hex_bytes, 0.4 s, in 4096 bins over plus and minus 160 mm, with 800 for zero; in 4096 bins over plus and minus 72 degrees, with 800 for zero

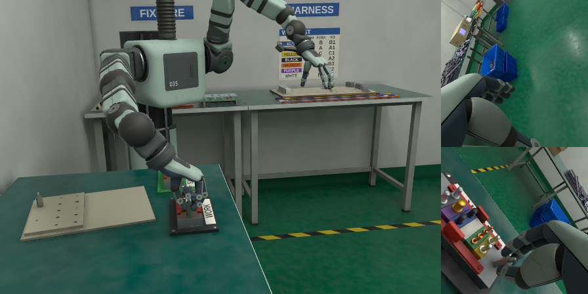R -78 357 807, 0 100 -1, 98 0 21, 9, tips 12 28 104, 20 50 106, 5 49 105, -8 33 55. L 310 180 1356, 0 100 0, -66 0 75, 81, tips 13 10 103, 18 -89 104, 3 -89 105, -11 -90 102. Base. Camera 416, -1 27 96, 100 3 0

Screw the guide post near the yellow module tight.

7FC8098047FF808903FFF80A8147FB8077E57FD8017F17FA8008008007FF7FC802800800800000800800800800800800800800800800800800800800800
